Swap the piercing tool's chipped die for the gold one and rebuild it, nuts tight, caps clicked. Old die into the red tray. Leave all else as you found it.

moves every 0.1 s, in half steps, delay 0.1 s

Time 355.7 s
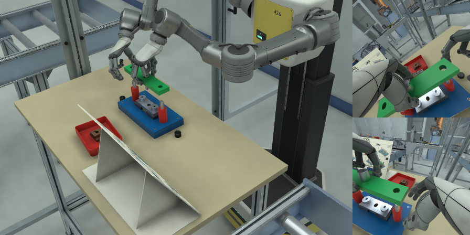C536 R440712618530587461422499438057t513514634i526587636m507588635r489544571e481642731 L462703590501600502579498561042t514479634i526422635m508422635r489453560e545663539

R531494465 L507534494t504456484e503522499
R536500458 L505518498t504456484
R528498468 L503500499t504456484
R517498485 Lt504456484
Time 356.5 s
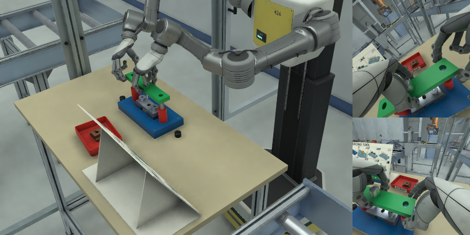C536 R445711612532585458420500440057t513514634i526587636m507588635r489544571e480645729 L462711589500600502579499561042t514479634i526422635m508422635r489453560e545667538

Lt504456484
L505494498t504456484
L506494496t504456484
Lt504456484
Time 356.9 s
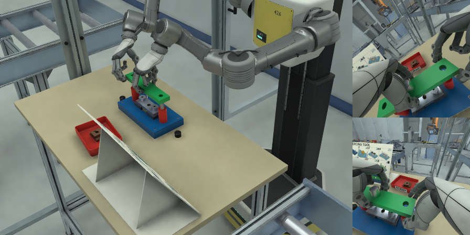C536 R445711611532585458420500440057t513514634i526587636m507588635r489544571e480645729 L462711589500600502579499561042t514479634i526422635m508422635r489453560e545667538

Lt504456484
Lt505456484
Rt500502500i500499500m500499500 Lt504457485m498521492
R504498500t501505500i500496500m500496500 L504494501t504460487i497520495m498519493
R504500500t501505500i500495500m500495500 L504496501498500499500t504463488i497518495m498518493
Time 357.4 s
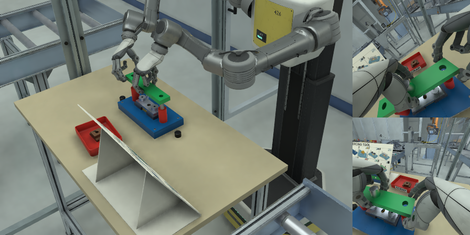C536 R445711611532585458420500440056t513515634i526587636m507587635r489544571e480645729 L462711588500600502579499561042t514479634i526422635m507422635r489453560e545667538

R504502500t501505500i500495500m500495500 Lt503464489i498518495m499517494
Rt501504500i500494500m500495500 Lt503466490i499517495
Rt501504500i500494500m500495500 L503494499t503466490m500516494
Rt500502500i499498500m500499500 Lt503467491i498516496
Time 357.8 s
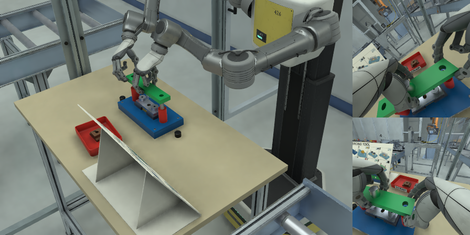C536 R445712611532585458420500440045t513519634i526581636m507581635r489544571e480645729 L462712589501600501579499561042t514480634i526422635m506422635r489453560e545667538

Rt501515497i499494498m500495498r500500498 Lt503467491m499515495
Rt502527493i499488497m499490496r500500497 Lt503467491i498515496m499515495
Rt503532491i499485496m499486495r500500497 Lt503467491
Rt502530492i498484497r500500497 Lt503467491
R504502500t502531491i498483496m500484495r500500497 L504500500t503467491
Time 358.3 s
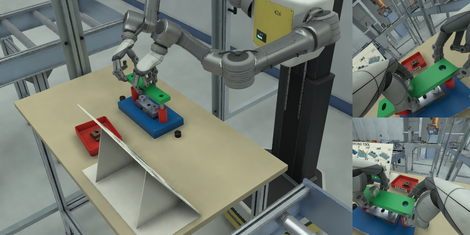C536 R445712611532585458420500440042t514522634i526580635m507581635r489544568e480645729 L462712588501600501579499561042t514480634i526422635m506422635r489453560e545667538

R504510500t502531491m500485496r500500497 L504508500t503467491
R504520500t502531491r500500497 L504516500t503467491
R504526500t502531491r500501497 L504520500t503467491
R504528500t502531491r500501497 L504524500t503468491
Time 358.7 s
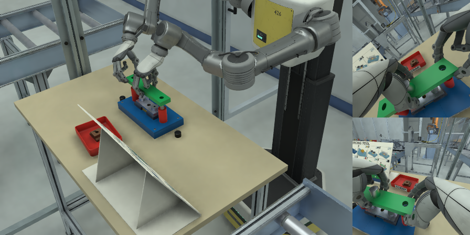C536 R445714611532585458420500440042t514522634i526580635m507580635r489544564e480647729 L462714588500600501579499561042t514480634i526422635m507422635r489453560e545669538

R505524498t502531491 L504522500t503468491
R505518498t502531491r500501498 L504516500t503468491
R504514500t502531491 L504510500t503468491
R504508500t502531491r499502499 L504504500t503468491
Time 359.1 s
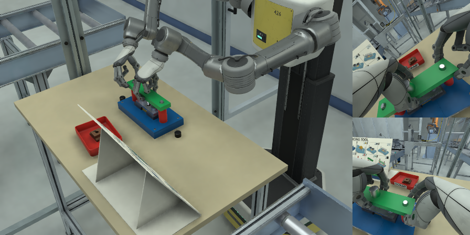C536 R445720611532585458420500440042t514522634i526580635m507580635r489545561e479651729 L462720588500600501579499561042t514480634i526422635m507422635r489453560e546672539

Rt502531491 Lt503468491
Rt502531491 Lt503468491
Rt502531491 Lt503468491
Rt502528492i498485497m499487496 L504498500t502471493i498514497m500513496
Rt501513498i499493499m500494499 Lt501487498i499506499m500506498
R504498500t500499500i501500500m501500500 L504496500t500501500i500499500m499500500
Ri500501500m500501500 Lm499500500
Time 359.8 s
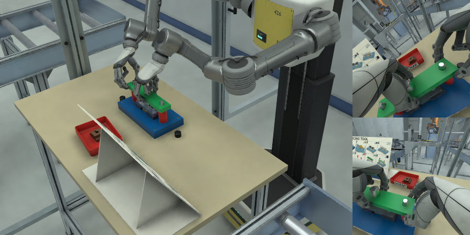C536 R445721611532585458420500440042t514522634i526580635m507580635r488547560e479652729 L462721588500600501579499561043t514480634i526422635m507421635r489453560e546673539

Lm500499500
Rt500499500i500501500m500501500 Lt500500499i500499500
Ri500501500m500501500 Lt500501500i500499500m500499500
R500498504t499496500i500504500m500504500 Lt499506500i500495500m500495500r500501502
R493496512e501486498 L503496499t499504500i500494500m500494500r500502505
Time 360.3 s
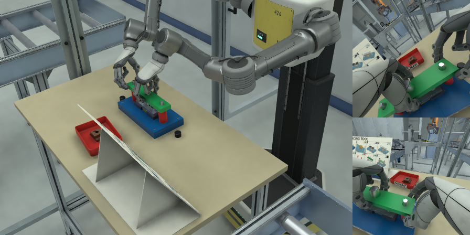C536 R445721611532585458420500440048t513519634i526583635m507583635r488547560e479652729 L462721588500600501579499561048t513483634i526419635m507418636r489453560e546673539

R484496524i500502500m500502500r500499502e503478499 L503484499t500501500i500496500m500497500r500501506
R477498532m500499500r500498505 L503464499t500498500i499500500r500501506
R478506528505500504500i500499500r500499506 L504444501r500501505e496462500
R484512513513502510500t500501500r501499506 L504428501t500498500i500501500r500502504e496452500
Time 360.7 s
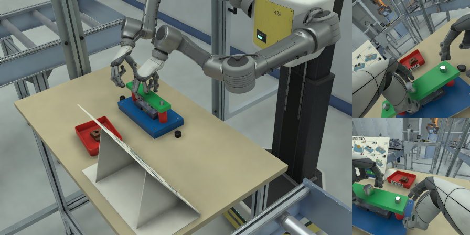C536 R441721617532585458420500440053t513516634i526586635m507585635r489545564e480648730 L462717588500600501579499561055t513485634i526414635m507414636r489455567e546672539

R490520503522500515500r501499505 L518438481r500501503e508470484
R489526500526500521500r500498504 L542466454e530488456
R486528497528500522500 L561496432500500500500
R486528497528500522500 L570512420498502499500
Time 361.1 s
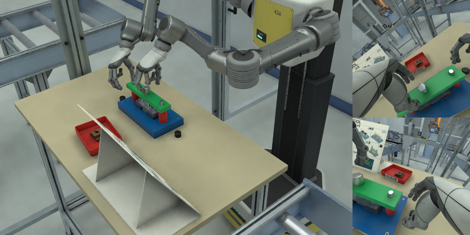C536 R437727619522593472420500440052t513516634i526585635m507585635r489543570e479649727 L467707583500600501579499561053t513484634i526415635m507414636r489456571e548665534

R486526499530500522500r500500501 L571520418
R486528503529500524500 L573524419e575516430
R487526501526500521500 L571532423e577516436
R488522502521500517500 L568540426500502500500e578522443
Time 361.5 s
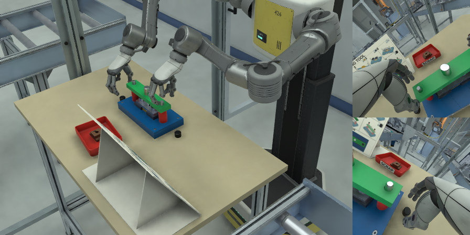C536 R433733620507599492420500440052t513516634i526585635m507585635r489543571e476651721 L481711566500600500580500561053t513484634i526415635m507414636r489456571e562668518

R494514500513500511500 L553562441e565536459
R500504500506500507500 L536584463e545550479
R502500501 L520594482e526554493
L509588495
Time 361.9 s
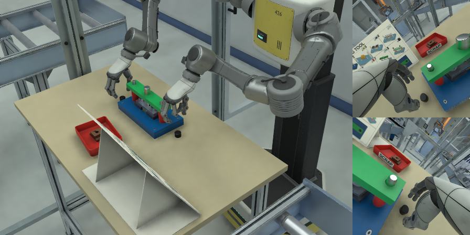C536 R431736620500600500420500440052t513516634i526585635m507585635r489543571e474652716 L491726555500600500580500560053t513484634i526415635m507414636r489456571e576675509

L503558499498500499500
L502526501
hold
hold
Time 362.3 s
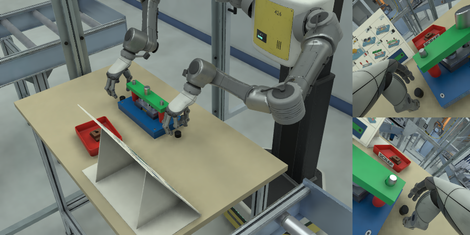C536 R431736620500600500420500440052t513516634i526585635m507585635r489543571e474652716 L491736555500600500580500560053t513484634i526415635m507414636r489456571e578682509

hold
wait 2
R503500499 L502498501
hold
R503498499 L502498501
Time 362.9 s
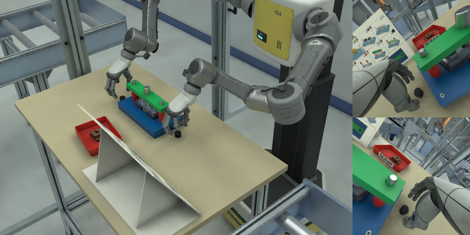C536 R431736620500600500420500440052t513516634i526585635m507585635r489543571e474652716 L491736555500600500580500560053t513484634i526415635m507414636r489456571e578682509

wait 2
R503514499t500502500i500497500m500498500 L502514501t500498500i500502500m500503500
R503528499t501505500i500495500m500495500 L502530501502500501500t501495500i500505500m500505500
R502532501i500495500 L502532501m500505500
R504524501t501504500i500495500m500495500 L502524501t501496500i500505500m500505500
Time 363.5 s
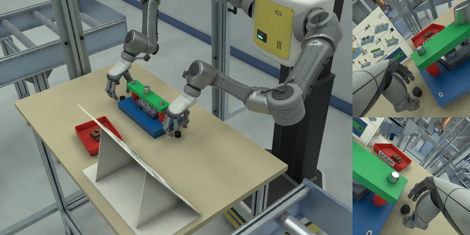C536 R431739620500600500420500440048t513518634i526582635m507582635r489543571e474655715 L491739555500600500580500560049t513482634i526417635m506417636r489456571e578684510

R504512501t501504500i500495500m500495500 L504514501t501496500i500505500m500505500
R504504501t501504500i500495500m500495500 L504506500i500505500m500505500
R503500499t501504500i500495500m500495500 Lt501496500i500505500m500505500
Rt501504500i500495500m500495500 Lt501496500i500505500m500505500
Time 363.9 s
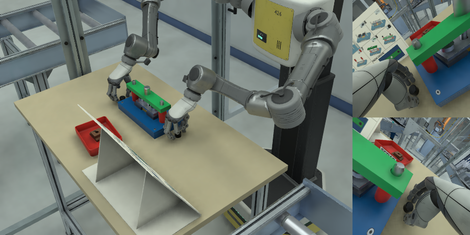C536 R431743620500600500420500440034t514524634i526575635m507575635r489543571e474657715 L491743555500600500580500560036t514476634i526425635m506424636r489456571e579687510

Rt501504500i500495500m500495500 L503500499i500505500m500506500
Rt501504500i500495500m500495500 Lt501496500i500505500m500506500
Rt501504500i500495500m500495500 Lt501496500i500505500m500506500
Rt501504500i500495500m500495500 Lt501496500i500505500m500506500
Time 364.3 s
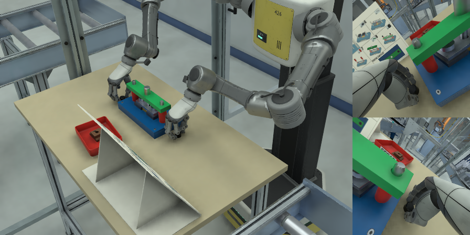C536 R431743620500600500420500440025t515529634i526569635m507569635r489543571e474658715 L491743555500600500580500560026t515472634i526430635m506431636r489456571e579687510

Rt501504500i500495500m500495500 Lt501496500i500505500m500506500
Rt500503499i499498499m499498499 Lt500501500i500505500m500501499
Rt501512497i499495498m499496498r500500498 Lt501492498i499503499m500504498r500500499
R502496501t502520494i498492497m499493496r500500497 L502496501t502483495i498505497m500507496r500500497
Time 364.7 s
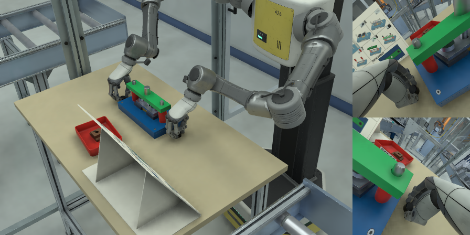C536 R431743620500600500420500440020t515530634i526565636m507566636r489543571e474657715 L491743555500600500580500560020t515471634i526435636m506436636r489456571e579687510

R502490501t502522493i498490497m500491496r500500497 L502490501t502476493i498508497m500510496
R502478501t502521493i498489496m500490496r500500497 L502480501t502479494i498510497r500500497
R504456500t501520494i498488496r500500497e501468496 L503458499t502480494m499510496r500500497
R504434500t501520494r500500497 L504434500t501481494i498512496m499511495r500500497e491458494
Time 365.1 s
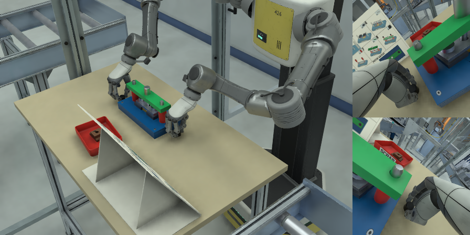C536 R431741620500600500420500440017t516533634i526566636m507565635r489543568e474656716 L490741555500600500580500560017t516468634i526434636m507436635r489456568e578686510

R505416498t501520494r500501497 L501416503t501480494r500500497e490448494
R508408497t501520493r500501497 L499410504t501480494r500499497e486444497
R520410488t501520493r500501497 L490410515t501480494i498511496r500499497
R531416480t501520493m499491496r500501497 L477414525t501480494r500499497
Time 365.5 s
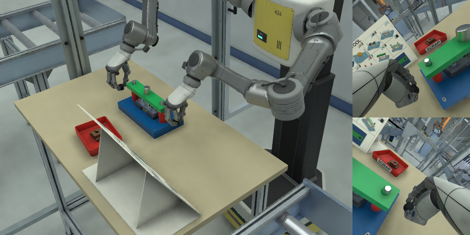C536 R432726619500600500420500440017t516532634i526566635m507565635r489544564e475645717 L490726555499600500580500560017t516468634i525435636m506436635r489456564e577676509

R547430469t501520494 L463428539t501480494m500510496r500499498
R558444461t501520494r500501499 L453442548t501480494
R564462458t501520494r500502499 L452462552t501480494r500499499
R558480462t501520493 L456480547t501480493e446486543
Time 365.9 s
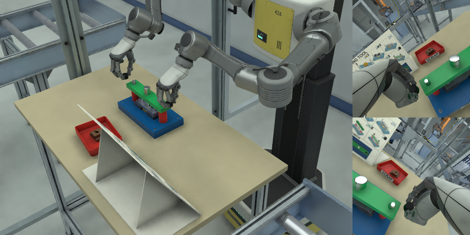C536 R440711614500600500420500440017t516532634i526566635m506565635r489545561e476638715 L483711563500600500580500560017t516468634i525435635m507436635r489454561e567668514

R537498476t501520493 L474500528t501480493i499510496
R517510489t500520493 L492510510t501480493
Rt500520494 Lt501480494
Rt500520494 Lt501480494m499510495
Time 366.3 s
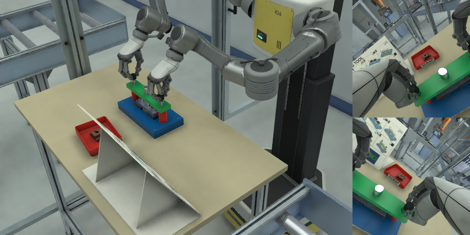C536 R448710608500600500420500440016t516532633i526566635m506565635r489547560e475637711 L477710569500600500580500560017t516468634i526435635m507436636r489454560e560667520

R502498501t500520494 Lt501480494i498510497
Rt500520494 Lt501480494
Rt500520494 Lt501480494
Rt500520493 Lt501480494
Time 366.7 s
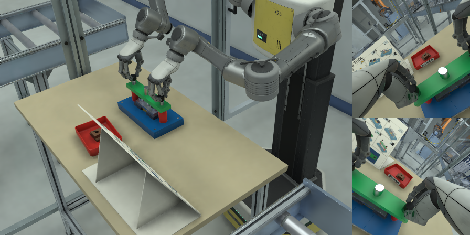C536 R448710608500600500420500440017t516532634i525566635m506565635r489547560e475638711 L477710569500600500580500560017t516468634i526435635m507436635r489454560e560667520

Rt500520493 L504500500t501480494
Rt499520494m500492497 Lt501480494
Rt499520494 Lt501480494
Rt499520494 L503498499t501480494
